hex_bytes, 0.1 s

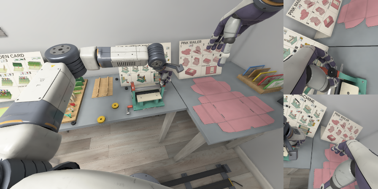R 232 135 308, 0 100 0, 23 0 97, 96, tips 15 -12 123, 21 106 124, 4 106 125, -13 107 122, -28 104 102. L 132 374 452, 0 100 0, -63 0 -78, 26, tips 15 -26 125, 24 -67 125, 6 -68 125, -10 -40 66, -21 -39 59. Base. Camera 540, 0 72 69, 100 0 0

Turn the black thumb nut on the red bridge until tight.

800800800800800800000800800800800800800800800800800800800800800800800800800800800800D5E7FF7D47FA7FF81C80080081F800800800800800800800800800800
